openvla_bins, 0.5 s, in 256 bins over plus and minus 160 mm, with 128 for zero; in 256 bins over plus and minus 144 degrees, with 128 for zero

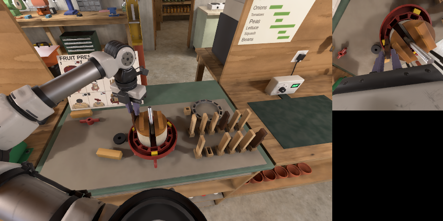R -127 1 547, 0 69 72, 93 27 -26, 20. Base. Camera 1469, 0 -70 -72

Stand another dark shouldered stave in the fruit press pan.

158 98 106 128 127 127 65 128 128 128
